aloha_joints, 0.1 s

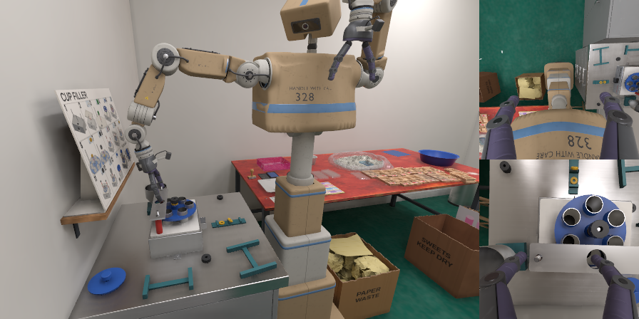R joints -9 104 -72 83 -7 35 92, 73 -633 1024, 1 25 -97, 100 -1 1, 105, tips 0 -61 146, 0 60 147. L joints 160 -13 -118 81 -44 73 -71, 283 -16 1440, 0 0 -100, 0 -100 0, 126, tips 0 75 146, 0 -74 147. Torso joints 741. Base. Camera 941 -549 1409, -92 24 -30, 25 97 0
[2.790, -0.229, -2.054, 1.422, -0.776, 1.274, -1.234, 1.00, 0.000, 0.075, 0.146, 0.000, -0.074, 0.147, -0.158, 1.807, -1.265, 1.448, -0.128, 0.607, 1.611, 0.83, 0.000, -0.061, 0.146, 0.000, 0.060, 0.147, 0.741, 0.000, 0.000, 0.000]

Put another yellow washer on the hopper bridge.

[2.790, -0.228, -2.054, 1.423, -0.776, 1.273, -1.234, 1.00, 0.000, 0.075, 0.146, 0.000, -0.074, 0.147, -0.125, 1.865, -1.312, 1.533, -0.085, 0.579, 1.650, 0.66, 0.000, -0.050, 0.146, 0.000, 0.050, 0.147, 0.741, 0.000, 0.000, 0.000]
